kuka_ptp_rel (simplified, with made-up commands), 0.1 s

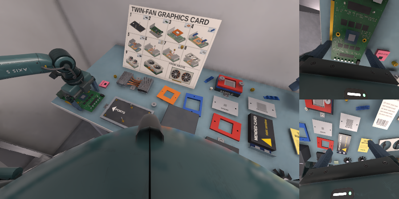R joints 74 92 -60 106 94 -104 13, 345 -490 205, 0 -1 -100, 1 -100 1, 110. L joints 89 58 -108 105 -96 72 -66, 436 285 17, 0 0 -100, 91 -41 0, 110. Torso joints 358. Base. Head 0 54. Camera 102 0 474, 58 0 -81, 0 -100 0

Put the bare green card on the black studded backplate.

L: PTP_REL {A1 -0.05, A2 -0.03, A3 0.00, A4 -0.08, A5 0.01, A6 -0.02, A7 0.00}
L: GRIP(94.0)
